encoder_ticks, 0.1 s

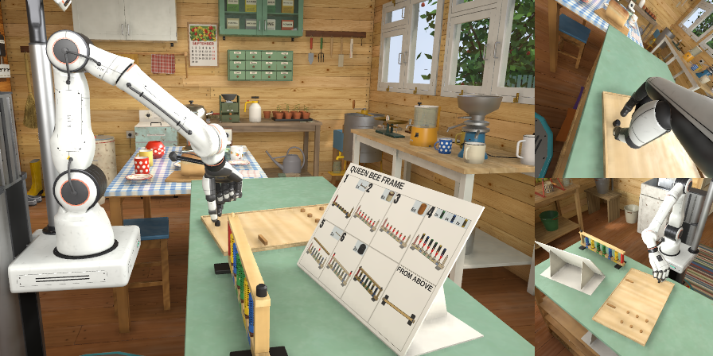R joints 1 -5 135 34 57 -120, 436 124 51, 0 0 -100, 33 94 0, 15, tips 22 41 177, 22 92 178, 9 62 106, -14 57 94, -30 56 85. Torso joints 397. Base. Camera 386 -1229 486, 15 96 -23, 99 -15 1
2058,1988,3581,2432,2698,686,15,22,41,177,22,92,178,9,62,106,-14,57,94,-30,56,85,397,0,0,2048

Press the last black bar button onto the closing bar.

2056,2010,3585,2457,2682,667,15,22,41,177,22,92,178,9,62,105,-14,57,94,-30,56,85,397,0,0,2048
